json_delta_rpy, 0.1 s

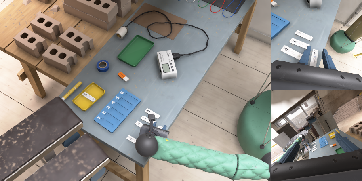R 671 -387 317, 86 51 -7, 47 -83 -30, 110. L 894 67 41, -50 -58 -65, -76 65 0, 35. Camera 1200 737 1424, -17 -53 -83, -94 34 -3

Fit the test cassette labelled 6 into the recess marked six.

{"left": {"position": {"x": -1.8, "y": -1.5, "z": -2.3}}}
